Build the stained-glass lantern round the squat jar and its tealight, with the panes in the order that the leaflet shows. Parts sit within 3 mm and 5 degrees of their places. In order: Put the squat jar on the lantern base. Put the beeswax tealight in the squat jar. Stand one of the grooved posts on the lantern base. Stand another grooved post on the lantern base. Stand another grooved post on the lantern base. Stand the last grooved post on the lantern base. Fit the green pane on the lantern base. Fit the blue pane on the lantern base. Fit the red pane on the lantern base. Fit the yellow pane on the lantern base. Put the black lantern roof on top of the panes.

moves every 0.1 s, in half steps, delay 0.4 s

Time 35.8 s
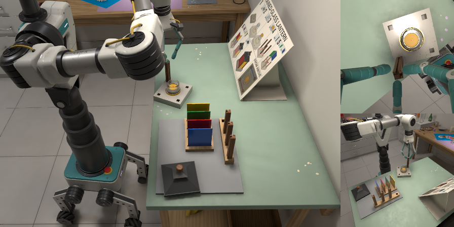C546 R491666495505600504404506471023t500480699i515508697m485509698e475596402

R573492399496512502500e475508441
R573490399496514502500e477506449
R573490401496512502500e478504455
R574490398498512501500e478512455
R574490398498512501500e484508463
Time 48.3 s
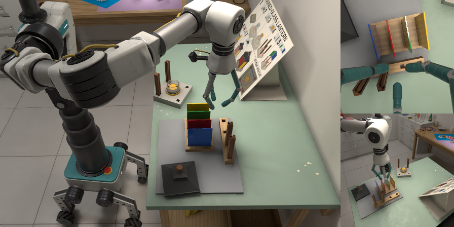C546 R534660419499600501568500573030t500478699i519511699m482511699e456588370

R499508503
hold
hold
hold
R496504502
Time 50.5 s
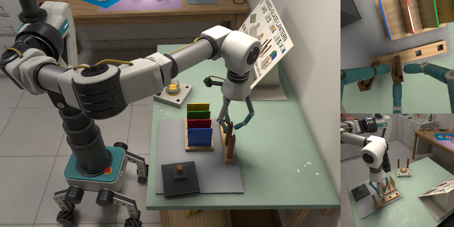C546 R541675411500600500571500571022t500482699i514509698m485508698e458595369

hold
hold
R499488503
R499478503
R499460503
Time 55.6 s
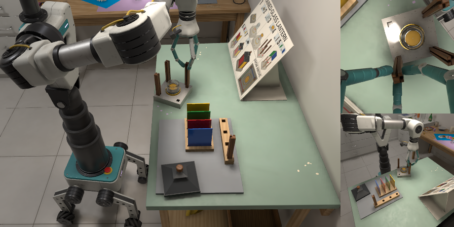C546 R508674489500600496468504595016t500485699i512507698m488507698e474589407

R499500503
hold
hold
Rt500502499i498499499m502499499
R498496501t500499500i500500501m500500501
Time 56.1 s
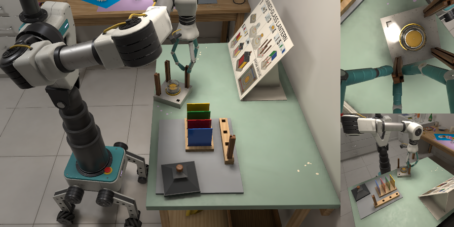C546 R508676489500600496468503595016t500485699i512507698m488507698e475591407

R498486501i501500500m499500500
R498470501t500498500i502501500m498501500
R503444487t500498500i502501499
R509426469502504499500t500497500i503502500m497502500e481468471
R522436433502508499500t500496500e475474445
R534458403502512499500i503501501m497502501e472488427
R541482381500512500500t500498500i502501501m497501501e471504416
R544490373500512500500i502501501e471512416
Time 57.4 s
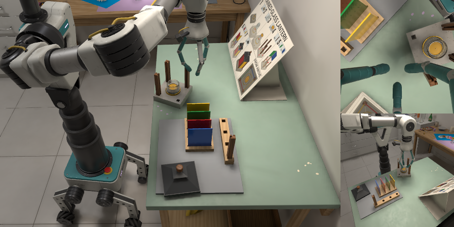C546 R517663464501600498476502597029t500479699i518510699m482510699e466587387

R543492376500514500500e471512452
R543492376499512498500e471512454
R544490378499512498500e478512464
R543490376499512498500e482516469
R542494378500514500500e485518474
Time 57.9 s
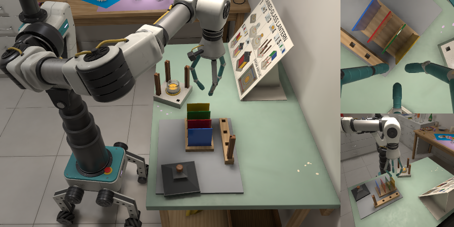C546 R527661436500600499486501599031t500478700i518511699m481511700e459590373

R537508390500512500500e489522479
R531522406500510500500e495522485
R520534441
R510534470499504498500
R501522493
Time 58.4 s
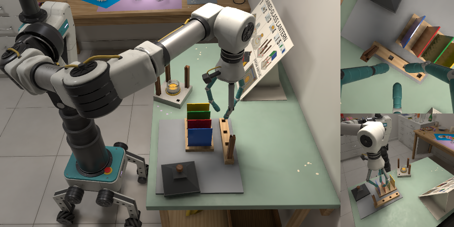C546 R537660408500600500496500600031t500478700i518511699m481511700e455593366

hold
hold
hold
hold
hold
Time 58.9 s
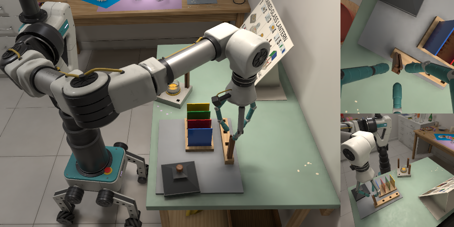C546 R541667397500600500500500600031t500478700i518511699m481511700e454597364

R498496505
hold
hold
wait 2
R496506502
R496514502
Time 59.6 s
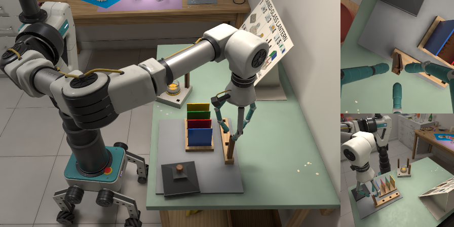C546 R541667398500600500500500600031t500478700i518511699m481511700e454597364

R496528502
R499536503
R499534503
R498526501
R498514501
hold
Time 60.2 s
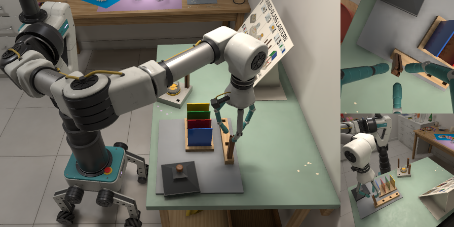C546 R540670398500600500500500600031t500478700i518511699m481511700e454599364

hold
hold
Rt500502501i498499501m502499501
R497496504t500505499i495497499m505497499
Rt500505499
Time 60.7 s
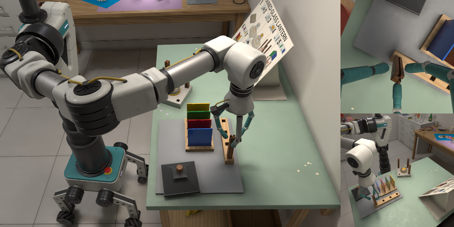C546 R541675397500600500500500600031t500478700i518511699m481511700e455601363

Rt500505499i495497499m505497499
Rt500505499i495497499m505497499
Rt500505499i495497499m505497499
Rt500505498
Rt500505498
Rm505499499
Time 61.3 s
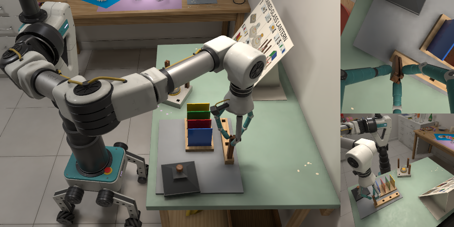C546 R541675398500600500500500600017t500485699i513507699m486507699e455601363

Rt500503499i495499498
Rt500502500
Rm505498498
hold
hold
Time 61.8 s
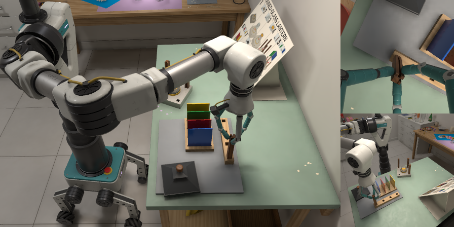C546 R541675398500600500500500600015t500488698i513507698m487508699e455601363

R496488502
R496478502
R499460503
R499450503e505478511
R499450503
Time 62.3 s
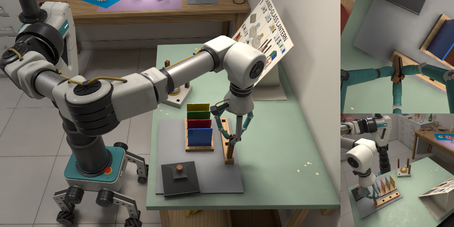C546 R541675398500600500500500600015t500488698i512507698m487508699e454600363

R496462502
R496478502
hold
hold
hold
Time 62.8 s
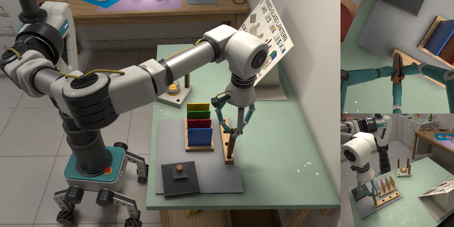C546 R541666398500600500500500600015t500488698i512507698m487508699e454596364

R497484504
R496468506
R493440513500502500500
R487418520500504500500
R475404539500508500500e496458515
R460408563500512500500e492452515
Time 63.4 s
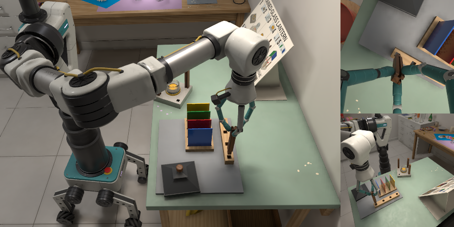C546 R541664397500600500500500600015t500488698i512507698m487508699e454595365

R447428587498514501500e492456515
R437454603498518501500e492468511
R435478611500520500500e494474510
R433492612500520500500e497476513
R431498613500520500500e498478514
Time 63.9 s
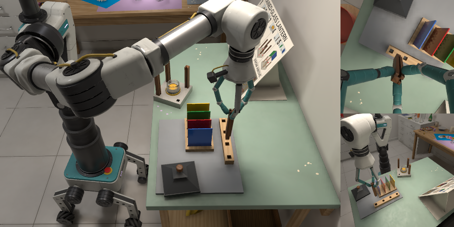C546 R536647405501600500506500600015t500488698i512507698m487508699e452586367

R429500614502520499500e503478519
R429500614502520499500e505476524
R431500613503520501500e508474530
R431500613501520502500
R431508613500520500500
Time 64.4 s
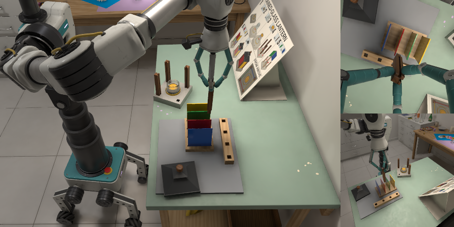C546 R520643432501600499522501598015t500488698i512507698m487508699e452580371

R434524609502520499500
R438544600502518499500e518488540
R449572581503514501500
R463592561501510502500
R477596538503506501500
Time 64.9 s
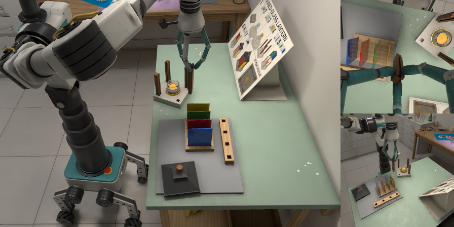C546 R505645456502600499537500593015t500488698i512507698m487508699e455573380

R487586520502504499500
R493564508e513526496
R496544502
R496522502
hold
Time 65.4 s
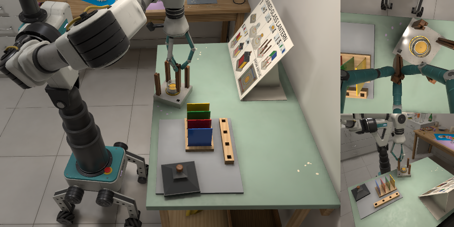C546 R498662469502600499544500590015t500488698i512507698m487508699e461577386

hold
R499498503
hold
hold
hold
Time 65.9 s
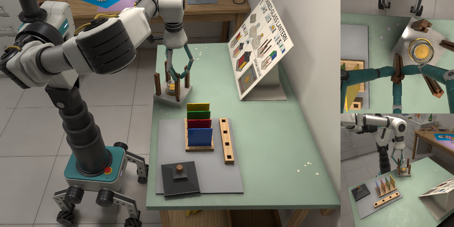C546 R498670469502600500545499590015t500488698i512507698m487508699e462579386

R498500501
R500504500
R500508500
R500512500
R499518503
R497522504
R497524504
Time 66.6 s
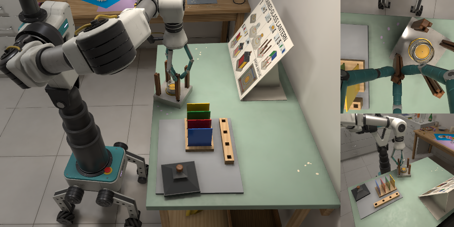C546 R498670469502600500544499590015t500488698i512507698m487508699e462580386

R496520502
R498514501
hold
hold
hold
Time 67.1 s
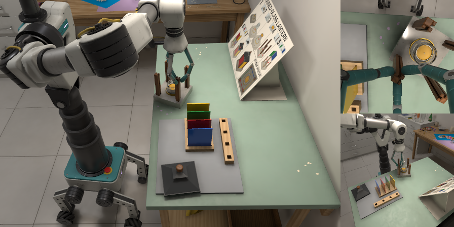C546 R498675469502600500545499590015t500488698i512507698m487508699e464582386

hold
hold
hold
R498500501
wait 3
Rt500501500i498499499m502499499
R499498503t500499500i500500501m500500501
R499488503i501500500m499500500
R499474503t500498500i501501500m499501500
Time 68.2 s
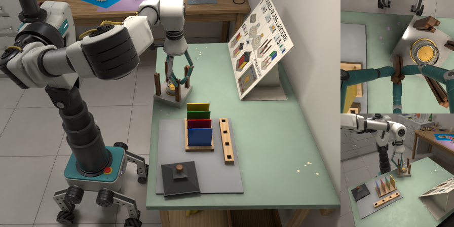C546 R498676469502600500544499590015t500488698i513507698m487508699e464583386

R499448498500498500500t500497500i502501499m498501499e485476496
R502428490500496500500t500497500i502502500m498502500
R516426465500486500500t500495500i503502500m497502500
R532442439498476501500t500495501i503502501
R545480415499468503500t500495501m498501500
R548514404499466503500i502501501m498501500e480540438
R551538401498464501500e482544442
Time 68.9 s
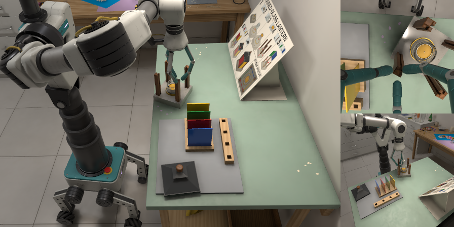C546 R499666466502600500542499591023t500483698i516509698m484510699e460578384

R549544402498464501500
R545542411498466501500
R539536422498470501500
R530526443497478499500
R520516463499484498500
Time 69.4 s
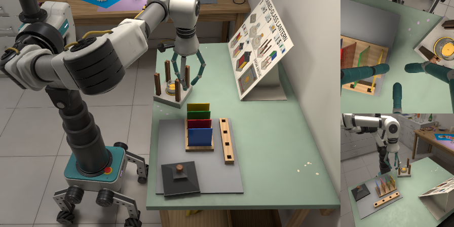C546 R510668445501600500517499599030t500479699i518510699m481511699e456586371

R509508482
hold
hold
hold
hold
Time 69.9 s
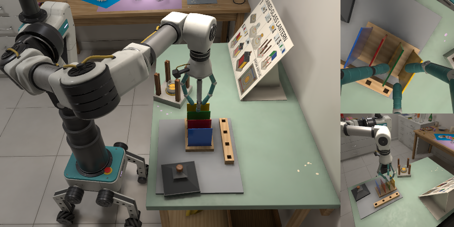C546 R516674433500600500501500600030t500479699i518510699m481511699e454592366

hold
hold
R497496504
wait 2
R499504503t500505500i497498500m503498500
R499512503
R499524503i496498500m503498500
R496532502i498499500e504512500
R496532502t500508498i490494497m510494497
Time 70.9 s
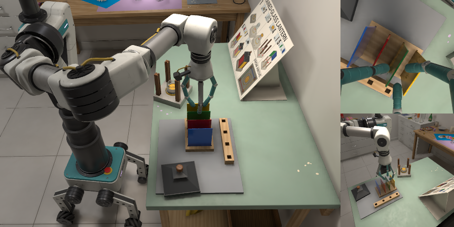C546 R516674433500600500500500600030t500479699i518510699m481511699e454592366

R496524502t500501500i499500500m501500500
Rt500507498i492495498m508495498
Rt500495501i505503502m496502502
R499498503
hold
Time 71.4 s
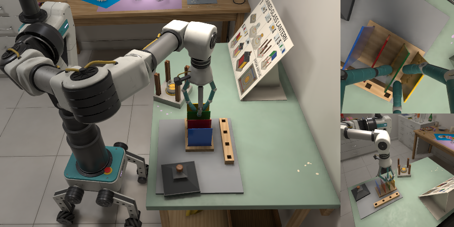C546 R516680433500600500500500600010t500488698i509505697m490506697e455595366

hold
hold
Rt500502500i498499500m502499500
Rt500504500i496498500m504498500
hold
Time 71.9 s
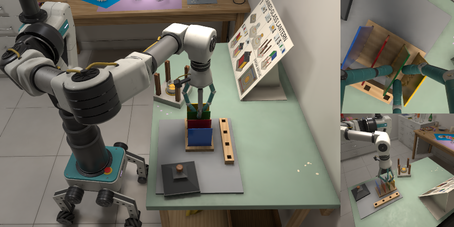C546 R516681433500600500500500600020t500483699i514508699m486508699e455595366

Rt500504500i496498500m504498500
Rt500504500i496498500m504498500
Rt500504500i496498500m504498500
Rt500504500i496497500m504498500
Rt500499500i496497500m504497500
Rt500499500i500499500m504497500
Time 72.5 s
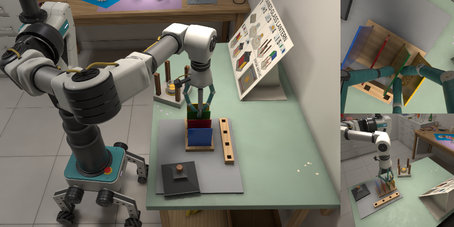C546 R516681433500600500500500600008t500489699i509505699m491505699e455595366

Rt500505499i495497498m505497498
Rt500514495i485491492m515491492
Rt500522492i475486487m524486487
Rt500522490i473484485m526484485
R498488501t500521491
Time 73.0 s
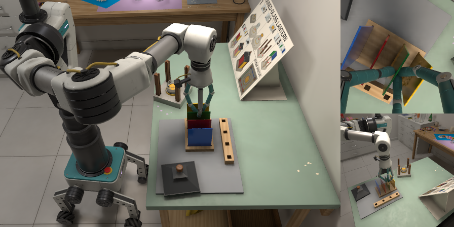C546 R516681433500600500500500600002t500491700i506504700m495503700e455595366

R498478501
R499460503
R497450504
R497450504
R497460504
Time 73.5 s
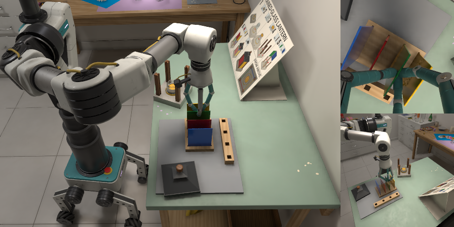C546 R517680432500600500500500600000t500493698i504503699m497503699e455594365

hold
hold
R498496501
hold
hold
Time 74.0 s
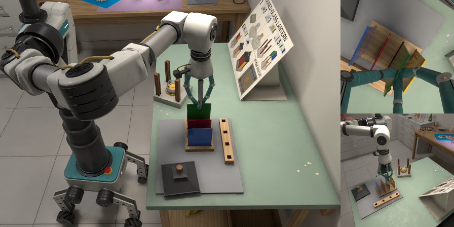C546 R516671433501600500500500600000t500493698i504503699m497503699e453591366

hold
R499486503500496500500
R497470504500492500500e497486504
R495444507500482500500e493476504
R491420513500474500500e494468510
R486404525500466500500e496466515
R479402535498460501500e498466519
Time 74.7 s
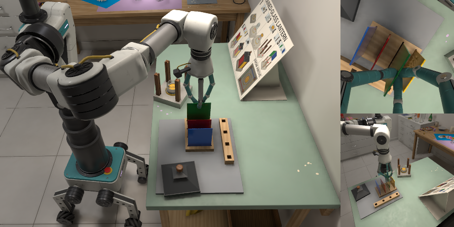C546 R516670432500600500499500600000t500493698i504503699m497503699e453590366

R470408548498458501500e501464524
R462418559498456501500e504468527
R454434574501456502500e509472531
R449446586501456502500e513476536
R441462597501458502500e517476543
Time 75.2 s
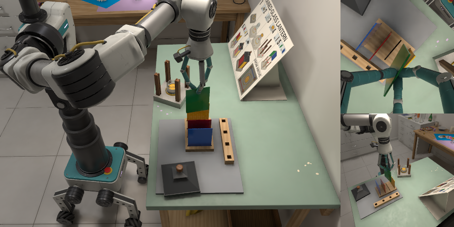C546 R514652437500600500476500597000t500493698i504503699m497503699e452582370

R436474604501458502500e519478547
R434482609501460502500
R434488609503460501500
R434488609503462501500
R434492609504462503500e526490561
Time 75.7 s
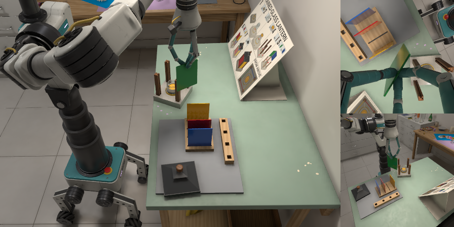C546 R503640454499600500445500584000t500493698i504503699m497503699e455575379

R436500604502462504500e524488566
R443510596501462502500
R456530569501466502500
R473546540503472501500
R488548517503482501500
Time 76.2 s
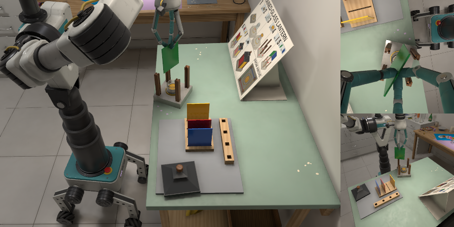C546 R489638478498600501423498563000t500493698i504503699m497503699e461572393

R496540504
hold
R498508501
hold
hold
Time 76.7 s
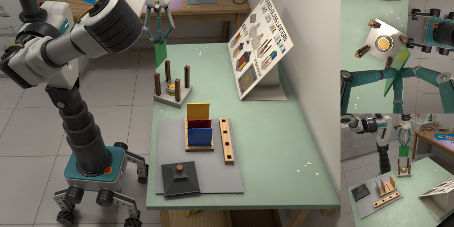C546 R482646489497600501411497545000t500493698i504503699m497503699e466576399

R497498504
hold
R497500504
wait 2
R499502503
R499506503
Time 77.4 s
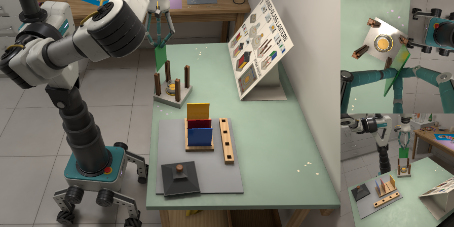C546 R482648489497600501411497545000t500493698i504503699m497503699e466577399

R499510503
R499516503e502504499
R499528503
R496544502
R496566502
